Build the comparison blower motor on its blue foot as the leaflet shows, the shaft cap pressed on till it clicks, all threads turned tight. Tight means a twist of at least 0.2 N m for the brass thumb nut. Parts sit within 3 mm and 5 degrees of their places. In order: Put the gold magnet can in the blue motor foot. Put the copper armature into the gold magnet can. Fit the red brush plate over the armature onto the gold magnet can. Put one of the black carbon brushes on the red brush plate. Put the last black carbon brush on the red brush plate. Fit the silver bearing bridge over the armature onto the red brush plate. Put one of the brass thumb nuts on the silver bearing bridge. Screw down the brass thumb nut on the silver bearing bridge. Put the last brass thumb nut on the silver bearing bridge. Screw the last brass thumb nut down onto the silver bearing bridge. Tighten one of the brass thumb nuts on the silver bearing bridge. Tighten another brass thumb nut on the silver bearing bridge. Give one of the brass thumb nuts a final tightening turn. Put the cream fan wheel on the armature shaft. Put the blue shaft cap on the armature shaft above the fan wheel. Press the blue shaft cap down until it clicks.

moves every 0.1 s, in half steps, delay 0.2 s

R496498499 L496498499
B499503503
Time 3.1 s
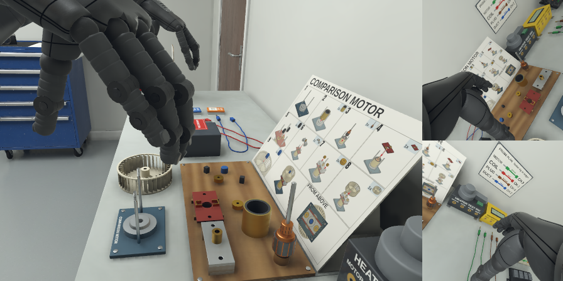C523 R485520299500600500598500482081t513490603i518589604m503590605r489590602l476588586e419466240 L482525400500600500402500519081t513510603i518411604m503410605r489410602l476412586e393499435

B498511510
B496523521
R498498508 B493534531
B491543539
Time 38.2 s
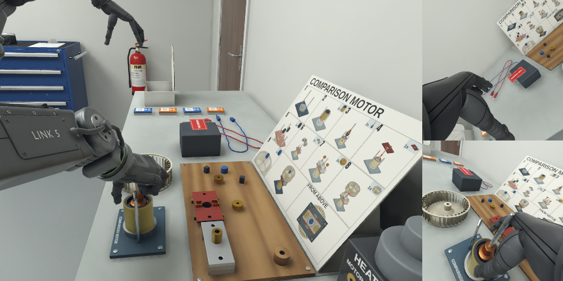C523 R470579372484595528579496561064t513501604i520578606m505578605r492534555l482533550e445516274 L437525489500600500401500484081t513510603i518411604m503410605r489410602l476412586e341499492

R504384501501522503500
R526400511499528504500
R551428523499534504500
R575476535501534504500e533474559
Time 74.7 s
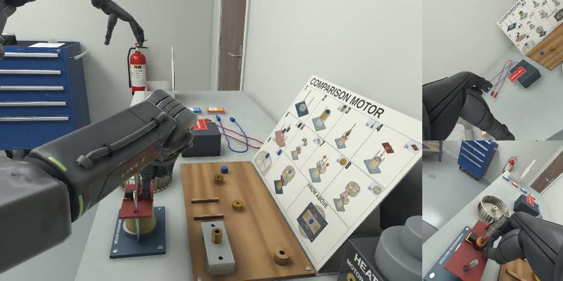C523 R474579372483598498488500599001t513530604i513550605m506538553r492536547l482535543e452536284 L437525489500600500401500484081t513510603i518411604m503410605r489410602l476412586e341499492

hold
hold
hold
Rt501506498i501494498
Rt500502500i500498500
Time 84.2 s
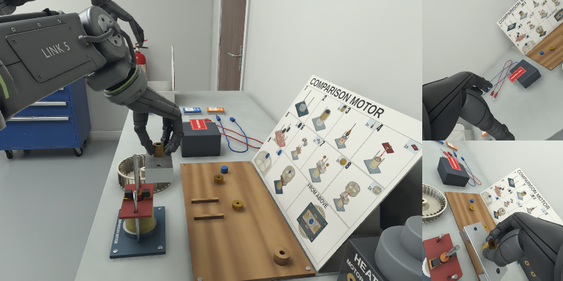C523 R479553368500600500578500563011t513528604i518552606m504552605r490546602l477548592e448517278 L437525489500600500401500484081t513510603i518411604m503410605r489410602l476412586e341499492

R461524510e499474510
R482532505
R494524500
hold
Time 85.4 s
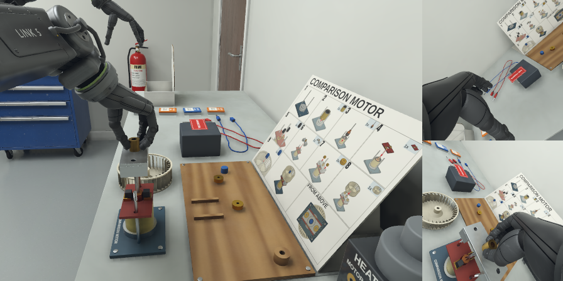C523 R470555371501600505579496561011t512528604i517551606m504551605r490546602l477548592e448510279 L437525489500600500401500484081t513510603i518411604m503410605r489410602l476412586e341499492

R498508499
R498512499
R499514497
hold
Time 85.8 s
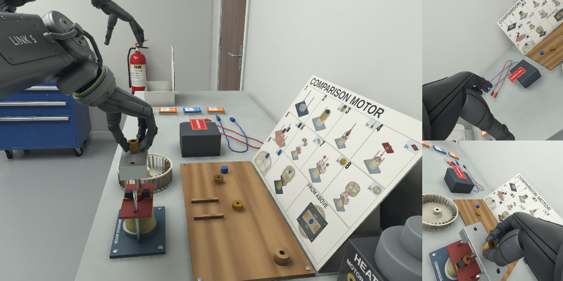C523 R469556371501600507579495560011t512528604i517551606m504551605r490546602l477548592e447512278 L437525489500600500401500484081t513510603i518411604m503410605r489410602l476412586e341499492

hold
hold
hold
R498512499500502500500
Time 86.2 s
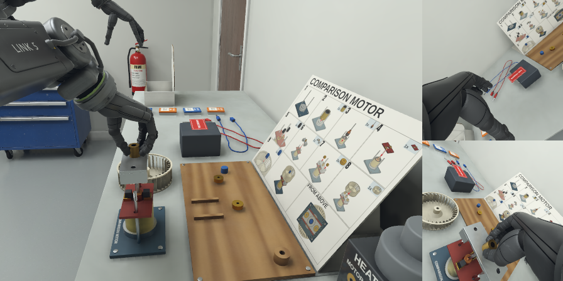C523 R470557371501600507579495561011t512528604i517551606m504551605r490546602l477548592e447513278 L437525489500600500401500484081t513510603i518411604m503410605r489410602l476412586e341499492

R498524499
R498532499500502500500
R498530499500502500500
R499526497
R499520497
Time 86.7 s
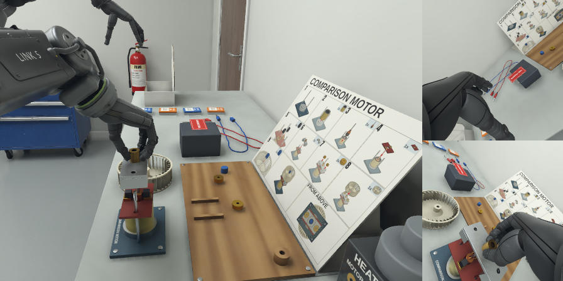C523 R470561371501600507580495560011t512528604i517551606m504551605r490546602l477548592e448514278 L437525489500600500401500484081t513510603i518411604m503410605r489410602l476412586e341499492

R497512497t503514495m500496499
hold
hold
hold
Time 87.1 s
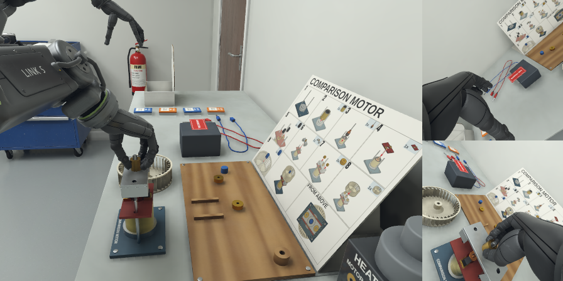C523 R470565371501600507580495559011t512528604i517551606m504551605r490546602l477548592e449517278 L437525489500600500401500484081t513510603i518411604m503410605r489410602l476412586e341499492

R498516499498498499500
R498532499
R498542499e506514508
R501540498
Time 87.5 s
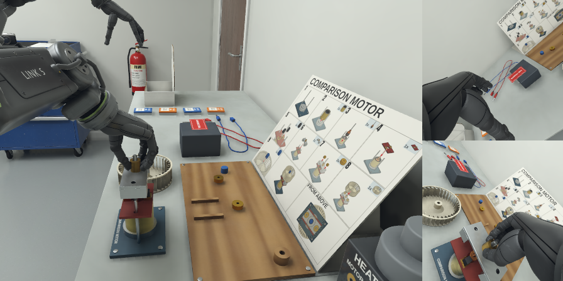C523 R470565371501600506580495559011t513528604i517551606m503551605r490546602l477548592e449517278 L437525489500600500401500484081t513510603i518411604m503410605r489410602l476412586e341499492

R499536497
R499528497t501512496
R499516497
hold
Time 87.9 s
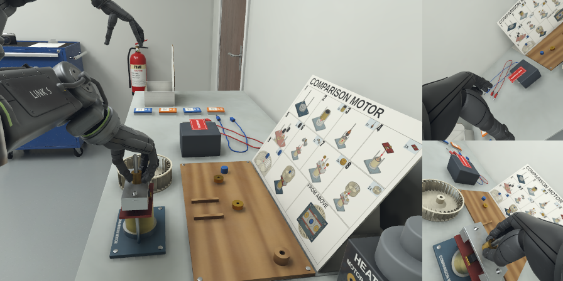C523 R470572372501600506580496560011t513528604i517552606m503551605r490546602l477548592e449520279 L437525489500600500401500484081t513510603i518411604m503410605r489410602l476412586e341500492

hold
hold
Rt501506498i500494498m500498499
Rt500501500i500499500m500499500
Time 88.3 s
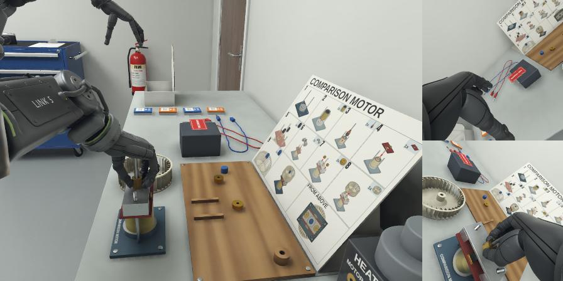C523 R470574372501600506580495560011t512528604i517552606m503551605r490546602l477548592e450521279 L437525489500600500401500484081t513510603i518411604m503410605r489410602l476412586e341499492

Rt500499500i500501500m500501500r500501500l500501500
Rt500499500i500502500m500502500r500502500l500502500
Rt500498500i500502500m500503500r500503500l500503500
Rt500498500i500503500m500503500r500504500l500504500
Rt500492500i500509500m500508500r500509500l500509500
Rr500513500l500513500
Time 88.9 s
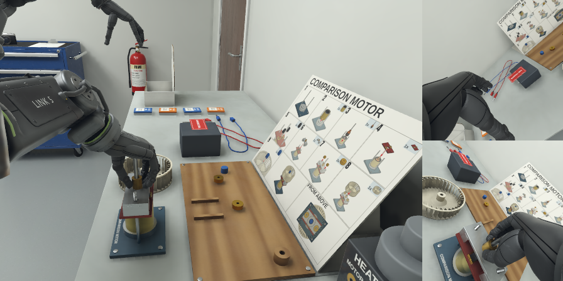C523 R470574372501600506580495560015t512526604i518554606m503553605r490548602l477549592e450521279 L437525489500600500401500484081t513510603i518411604m503410605r489410602l476412586e341500492

Ri500505499r500510500
Rr500506500
hold
Rr500501500
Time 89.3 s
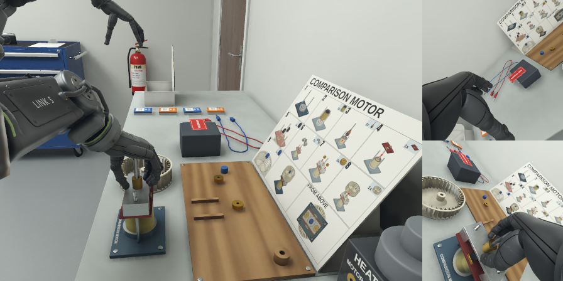C523 R470574372501600506580495560030t512518604i518562606m503561605r490560602l477562592e450521279 L437525489500600500401500484081t513510603i518411604m503410605r489410602l476412586e341499492

R499488497
R497466497
R497442497
R498424499500502500500
R502410501497510501500
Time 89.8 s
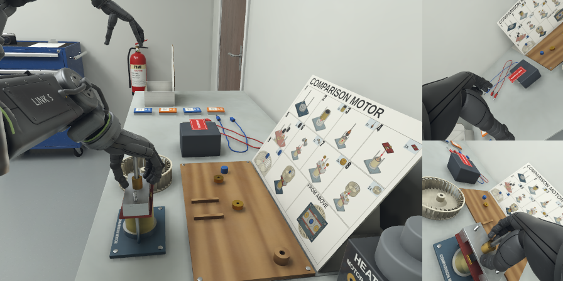C523 R470573371501600506580495560031t512517604i518562605m503561605r490562602l477563592e449520279 L437525489500600500401500484081t513510603i518411604m503410605r489410602l476412586e341499492

R511398504497522501500e500434519
R530412510497530501500e505426537
R556448521497536501500e514432555
R579496530497538501500e521448570
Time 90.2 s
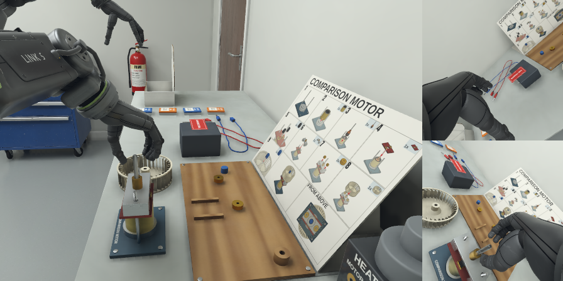C523 R470559372501600505583496556031t512517604i518562605m503561605r490562602l477563592e449513280 L437525489500600500401500484081t513510603i518411604m503410605r489410602l476412586e341499492

R592534534497536501500e530478575
R598558534498532499500e534504576
R596570534498528499500
R595574531498528499500
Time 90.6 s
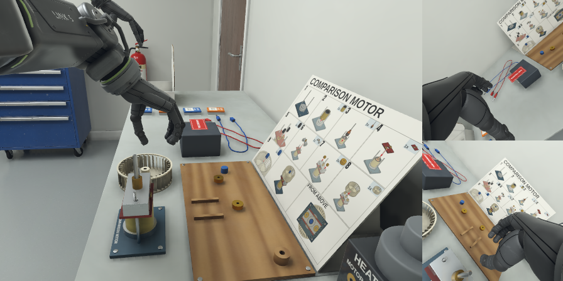C523 R481555376501600503592498538031t512517604i518562605m503561605r490562602l477563592e452503290 L437525489500600500401500484081t513510603i518411604m503410605r489410602l476412586e341499492

R594574533498528499500
R594574533499528497500
R596576534499528497500
R593574532499526497500e521552591
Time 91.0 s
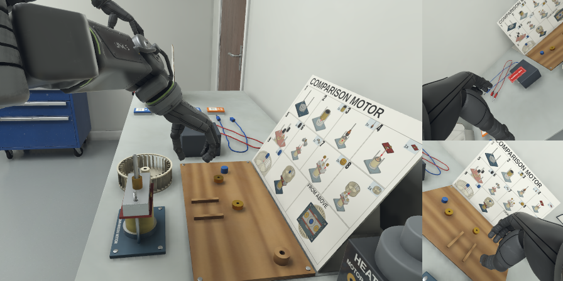C523 R498566382500600502597500522031t512517604i518562605m503561605r490562602l477563592e458508302 L437525489500600500401500484081t513510603i518411604m503410605r489410602l476412586e341499492

R589572531498526499500e514552593
R574566526498522499500e509556583
R551560517500520500500e505558563
R529546509501514498500e501544540
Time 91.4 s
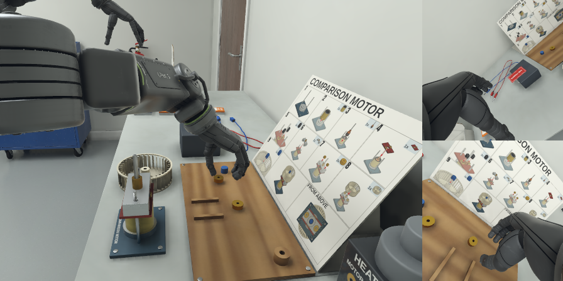C523 R512576387500600501600500509031t512517604i518562605m503561605r490562602l477563592e461516317 L437525489500600500401500484081t513510603i518411604m503410605r489410602l476412586e341499492

hold
R503512499
hold
hold
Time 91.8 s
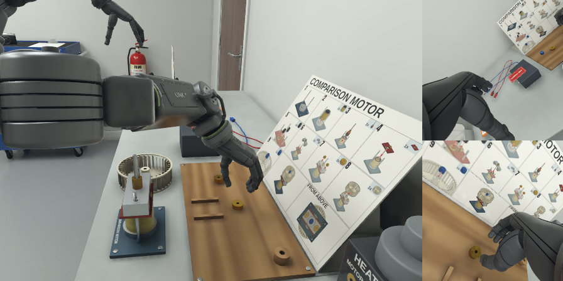C523 R520586390499600500600501498031t512517604i518562605m503561605r490562602l477563592e462524325 L437525489500600500401500484081t513510603i518411604m503410605r489410602l476412586e341499492

hold
R499520497t501496500i500503500m500503500r500503500l500503500
R499542497m500504500r500504500l500504500
R499556497r500503500
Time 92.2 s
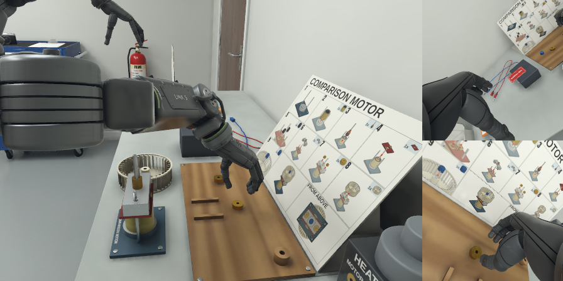C523 R521587390500600500600500497031t512517604i518562605m503561605r490562602l477563592e462524325 L437525489500600500401500484081t513510603i518411604m503410605r489410602l476412586e341499492

R499556497
R499546497i500501500
R497536497
R497520497
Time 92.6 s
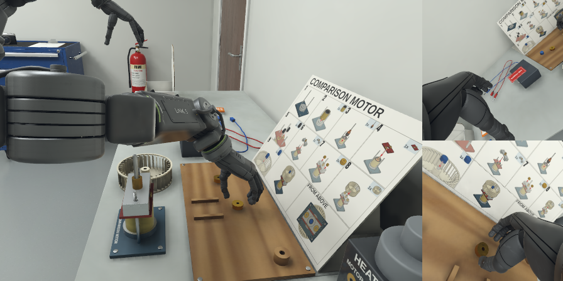C523 R521594390500600500600500497038t513514604i518564605m503565605r490565602l476567592e462529326 L437525489500600500401500484081t513510603i518411604m503410605r489410602l476412586e341499492

R497510497
hold
hold
hold
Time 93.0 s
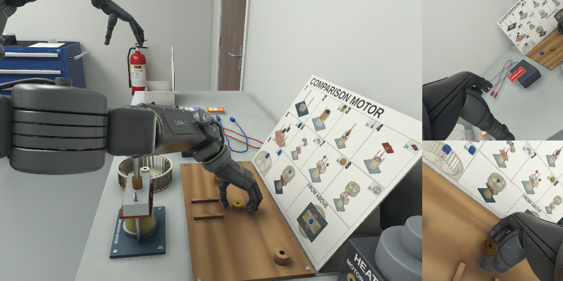C523 R521599390500600500600500497039t513514604i518565605m503565605r490565602l476567592e462532327 L437525489500600500401500484081t513510603i518411604m503410605r489410602l476412586e341499492

Rt500502501i500498501m500497500r500497500l500499500
Rt500504501i500495501m500495500r500495500l500497500
Rt500505500i500495500m500495500r500495500
Rt500505500i500494500m500495500r500495500l500497500
Rt500505500i500493500m500495500r500495500l500497500
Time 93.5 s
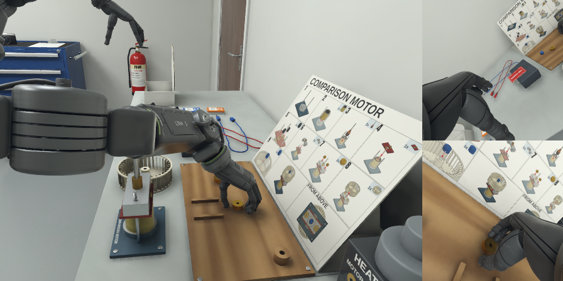C523 R521599390500600500600500498033t513516605i518562606m503562605r490562602l476565592e462532327 L437525489500600500401500484081t513510603i518411604m503410605r489410602l476412586e341499492

Rt500504500m500495500r500495500l500497500
Rt500505500i500493500m500495500r500495500l501496500
Rt499500500i500498500m500495500r500495500l501496500
Ri500499499m500495500r500495500l500496500
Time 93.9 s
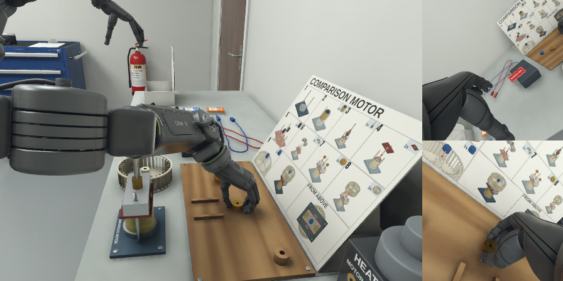C523 R521599390500600500600500497023t513520605i518556606m503556605r490556602l476562592e462532327 L437525489500600500401500484081t513510603i518411604m503410605r489410602l476412586e341499492

Rr500495500l500496500
Rt501508498i500494498m500500499r500494500l500491500
Rt501513497i499492499m500500499r500496500l500491500
R498496499t501511498
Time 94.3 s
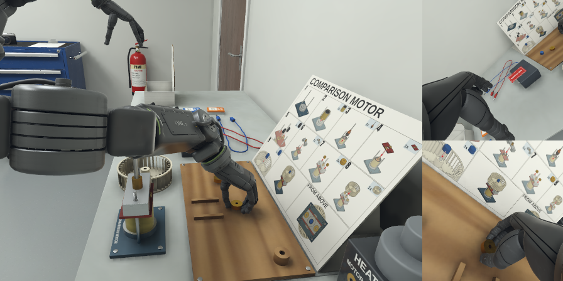C523 R521599390500600500600500497022t512519605i518555605m503552606r490550602l477557592e462532327 L437525489500600500401500484081t513510603i518411604m503410605r489410602l476412586e341499492

R498480499t501510498m501498499
R497458497i500492498e503470499
R490430492e503456484
R479410487500502500500t501510498e501446471
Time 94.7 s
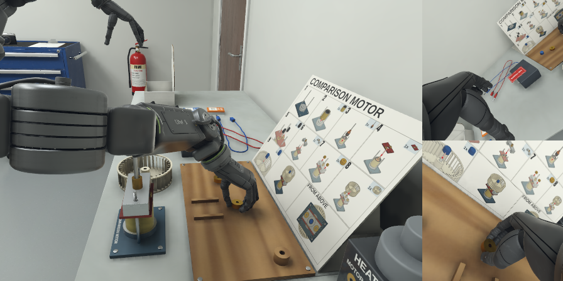C523 R521598390500600500600500498020t512521605i517554606m503553605r490547602l477549592e462531327 L437525489500600500401500484081t513510603i518411604m503410605r489410602l476412586e341499492

R458402474e499438451
R437404460500504500500t502511497i499491497e494420441
R416416447t502512497m500497499e486402434
R404428441499504502500t502513497i499490497e477394436
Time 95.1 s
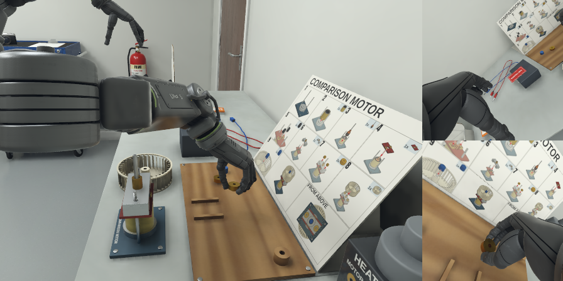C523 R517584388501600500600499497020t512521605i518554606m504553605r490547602l477549592e462523322 L437525489500600500401500484081t513510603i518411604m503410605r489410602l476412586e341499492

R397438437499504502500e469394439
R393444434e463406439
R393446434499504502500e457408444
R393446434e452416442
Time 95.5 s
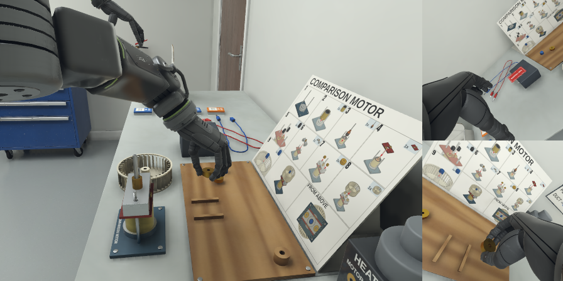C523 R502572379501600501600499495019t513522605i518554606m504553605r490547602l477549592e459507311 L437525489500600500401500484081t513510603i518411604m503410605r489410602l476412586e341499492

R393444434499504504500e443412448
R395450436499504504500e443426450
R404478441e454446462
R418510450497504501500e469462479
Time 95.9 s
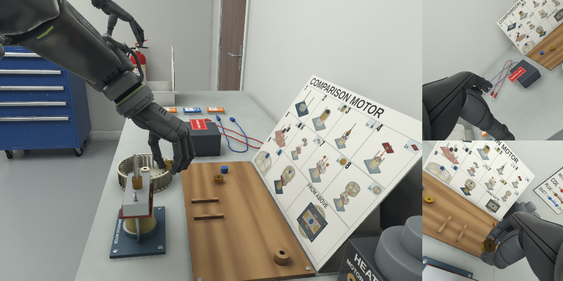C523 R484563369501600501600499493019t513522605i518554606m504553605r490547602l477549592e451492301 L437525489500600500401500484081t513510603i518411604m503410605r489410602l476412586e341499492

R446538465e489484501
R471548480e506502513
R488538492499502502500e511510512
Rt501509498i499491497m500499500e508508507
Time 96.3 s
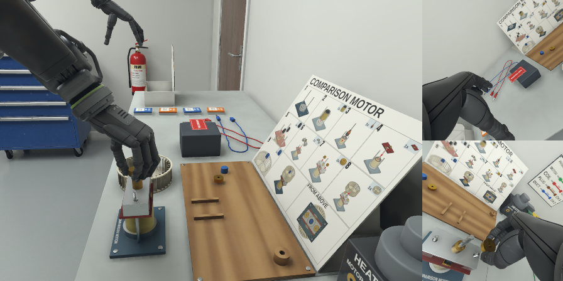C523 R472565361501600500600499491019t513522605i518554606m504553605r490547602l477549592e445484296 L436525489500600500401500484081t513510603i518411604m503410605r489410602l476412586e341499492

hold
hold
hold
hold
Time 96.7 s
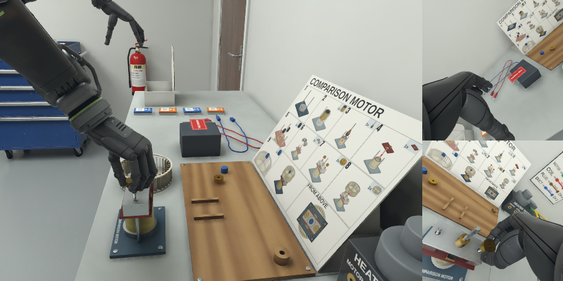C523 R471568361500600500600500491020t513521605i517554606m503553605r490547602l477549592e446486298 L437525489500600500401500484081t513510603i518411604m503410605r489410602l476412586e341499492

R501502498503500499500
R503506497505500497500
R502508494
R499510496503500497500
R499514497
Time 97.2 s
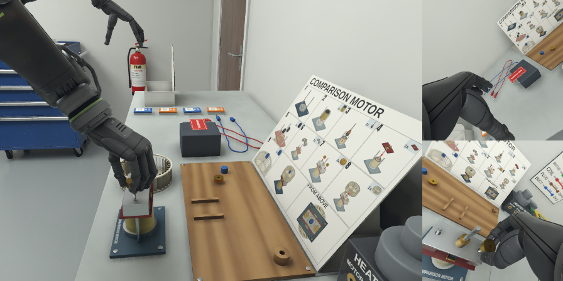C523 R472569361501600501600500491020t513521605i517554606m503553605r490547602l477549592e447486297 L437525489500600500401500484081t513510603i518411604m503410605r489410602l476412586e341499492

R499516497
hold
hold
hold
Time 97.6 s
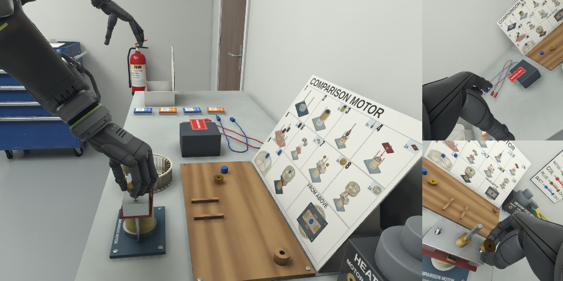C523 R472571361502600502600498491020t513521605i517554606m503553605r490547602l477549592e448488297 L437525489500600500401500484081t513510603i518411604m503410605r489410602l476412586e341499492

hold
hold
R498506499
R498510499
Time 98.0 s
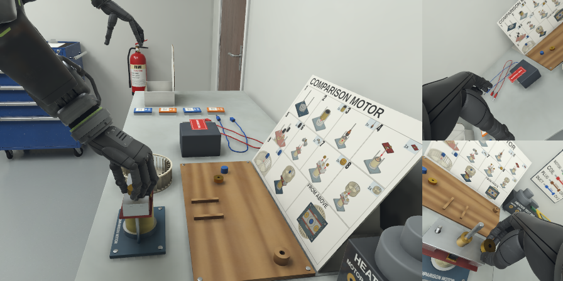C523 R472572361502600502600498491020t513521605i517554606m503553605r490547602l477549592e448488297 L437525489500600500401500484081t513510603i518411604m503410605r489410602l476412586e341499492

R499514497
R499512497503500499500
R497508497
hold
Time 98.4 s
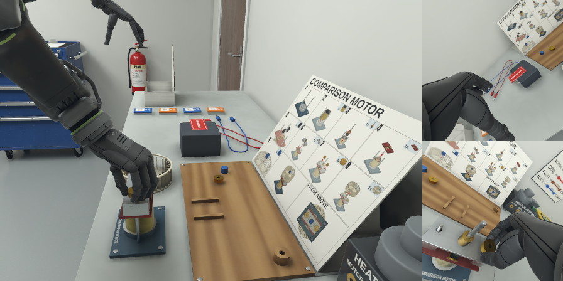C523 R472573361502600502600498491020t513521605i517554606m503553605r490547602l477549592e449489298 L437525489500600500401500484081t513510603i518411604m503410605r489410602l476412586e341499492

R499502497500500500500
hold
Rt502511498i500491498
Rt502513497m500498499
Rt501506499i500495499m500499500
Rt500499500i499500500m500500501
Ri499501500m500501500r500501500l500501500
